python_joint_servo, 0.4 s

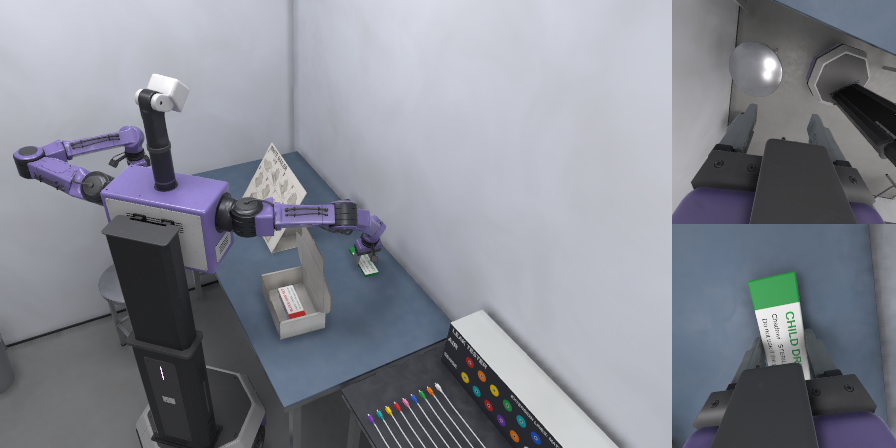R joints 93 71 41 70 -41 -45 -45, 475 -552 817, 21 15 -97, 57 -82 0, 56. L joints 134 85 47 129 -52 -107 36, 384 330 1053, -1 0 -100, -64 -77 1, 73. Torso joints 836. Base. Camera -1109 -773 2222, 77 17 -61, 24 -97 4
right.servo_j([1.618, 1.239, 0.722, 1.221, -0.711, -0.778, -0.791])
right.gripper.move(0.056)
left.servo_j([2.339, 1.485, 0.815, 2.244, -0.913, -1.876, 0.636])
left.gripper.move(0.073)
torso.move(0.836)
base.move(0.000, 0.000, 0.000)

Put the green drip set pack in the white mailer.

right.servo_j([1.947, 1.496, 0.741, 1.491, -1.015, -1.076, -0.455])
right.gripper.move(0.054)
left.servo_j([2.340, 1.486, 0.816, 2.244, -0.910, -1.878, 0.636])
